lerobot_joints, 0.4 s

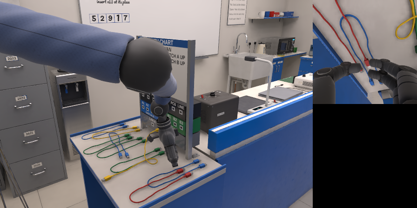R joints 71 48 -98 94 -69 -28 77, 761 -374 864, 16 -16 -97, 53 84 -6, 17, tips 0 -20 158, 15 19 160, -15 19 160. Torso joints 907. Base. Camera 182 -1051 1464, 55 76 -34, 80 -59 -2
{"j1.pos": 70.8, "j2.pos": 47.6, "j3.pos": -97.6, "j4.pos": 94.5, "j5.pos": -69.2, "j6.pos": -28.1, "j7.pos": 77.0, "grip.pos": 11, "thumb_x.pos": 0.0, "thumb_y.pos": -20.2, "thumb_z.pos": 158.3, "index_x.pos": 15.2, "index_y.pos": 19.1, "index_z.pos": 159.8, "middle_x.pos": -15.2, "middle_y.pos": 18.6, "middle_z.pos": 160.0, "t1.pos": 907.0, "forward.pos": 0.0, "left.pos": 0.0, "turn_left.pos": 0.0}

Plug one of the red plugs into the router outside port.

{"j1.pos": 70.1, "j2.pos": 50.0, "j3.pos": -99.4, "j4.pos": 96.2, "j5.pos": -62.2, "j6.pos": -28.0, "j7.pos": 58.9, "grip.pos": 8, "thumb_x.pos": 0.0, "thumb_y.pos": -17.8, "thumb_z.pos": 156.3, "index_x.pos": 15.2, "index_y.pos": 15.2, "index_z.pos": 158.9, "middle_x.pos": -15.2, "middle_y.pos": 14.8, "middle_z.pos": 159.0, "t1.pos": 906.6, "forward.pos": 0.0, "left.pos": 0.0, "turn_left.pos": 0.0}
